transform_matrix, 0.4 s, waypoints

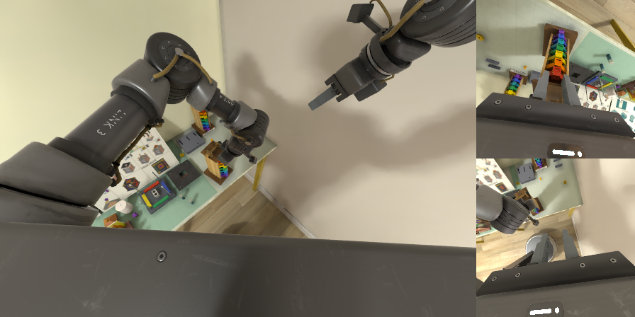R 446 -175 552, 33 29 -90, 66 -75 0, 26. L 489 81 213, 25 36 -90, -83 56 -1, 26. Base. Camera 119 3 799, 53 3 -85, 5 -100 0
right matrix: 0.675 0.660 0.330 0.446 0.593 -0.751 0.290 -0.175 0.439 0.000 -0.898 0.552; gripper: 0.026
left matrix: -0.498 -0.831 0.248 0.489 -0.749 0.556 0.361 0.081 -0.438 -0.007 -0.899 0.213; gripper: 0.026
base: 0.000 0.000 0.000

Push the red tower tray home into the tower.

right matrix: 0.675 0.660 0.330 0.446 0.593 -0.751 0.290 -0.175 0.439 0.000 -0.899 0.552
left matrix: -0.498 -0.830 0.250 0.467 -0.748 0.557 0.362 0.047 -0.439 -0.006 -0.898 0.227; gripper: 0.060
